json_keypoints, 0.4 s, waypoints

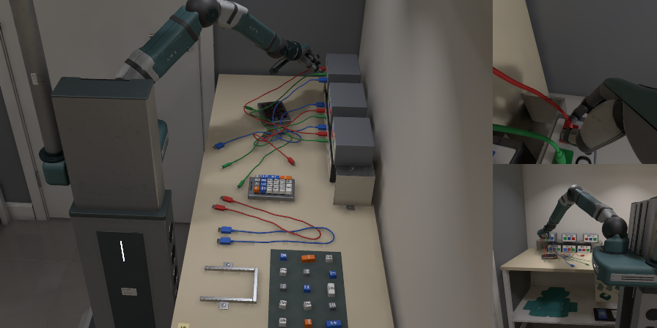R 570 -576 146, 1 -75 -66, 99 -9 13, 2, tips 16 35 124, 17 59 125, 7 45 62. Base. Camera -1397 -423 1184, 80 4 -60, 6 -100 0
{"arm": {"points": [568.3, -485.6, 225.4, 558.9, -574.7, 144.8, 581.0, -576.7, 147.6], "thumb": [15.7, 34.7, 123.9], "index": [16.6, 58.5, 125.3], "middle": [6.8, 45.4, 62.4]}, "base": [0.0, 0.0, 0.000]}

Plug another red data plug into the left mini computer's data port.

{"arm": {"points": [567.3, -492.3, 226.5, 558.6, -581.7, 146.3, 578.3, -583.6, 148.8], "thumb": [20.8, 71.6, 104.9], "index": [24.0, 21.4, 103.4], "middle": [6.8, 45.5, 62.4]}}
